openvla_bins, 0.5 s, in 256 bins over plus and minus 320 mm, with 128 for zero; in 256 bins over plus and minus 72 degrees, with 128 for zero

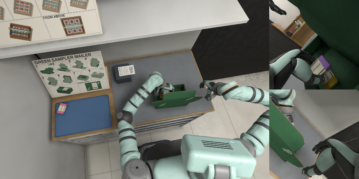R 393 13 875, 1 50 86, -15 -85 50, 55, tips 13 6 105, 18 73 105, 3 73 105. L 218 21 1053, 0 45 89, -100 9 -4, 40, tips 13 -12 105, 18 -65 105, 4 -66 105. Base. Camera 1060, 0 -38 -93

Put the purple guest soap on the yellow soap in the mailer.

128 128 128 128 128 128 174 128 128 128 128 128 128 128 128 128 128 133 141 135 127 129 82 128 128 128 128 128 128 128 128 128 128 128 128
